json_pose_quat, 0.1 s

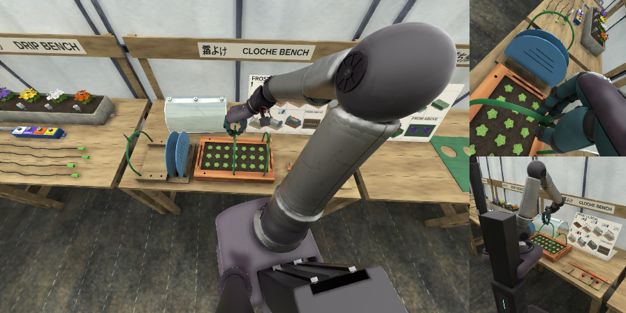R 433 45 242, 2 4 -100, 26 96 4, 9, tips 15 33 125, 24 57 125, 6 58 125, -10 41 61, -21 40 55. Base. Camera 8 139 787, 50 -11 -86, -21 -98 0
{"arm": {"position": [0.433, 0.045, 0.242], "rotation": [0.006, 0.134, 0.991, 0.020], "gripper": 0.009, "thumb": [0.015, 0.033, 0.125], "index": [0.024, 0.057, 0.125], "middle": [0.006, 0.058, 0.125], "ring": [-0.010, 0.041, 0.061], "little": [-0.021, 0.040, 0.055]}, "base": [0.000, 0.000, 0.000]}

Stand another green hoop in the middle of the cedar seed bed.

{"arm": {"position": [0.433, 0.046, 0.238], "rotation": [0.009, 0.144, 0.989, 0.008], "gripper": 0.000, "thumb": [0.015, 0.038, 0.124], "index": [0.023, 0.055, 0.125], "middle": [0.007, 0.056, 0.125], "ring": [-0.010, 0.041, 0.060]}}
